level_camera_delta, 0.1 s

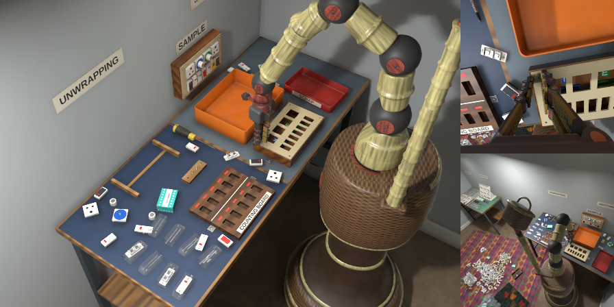R 113 1409 1326, 0 100 0, 67 0 74, 15. Base. Camera 1474, 0 75 66, 100 0 0

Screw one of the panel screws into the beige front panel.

R500500500500498500485 B500500500
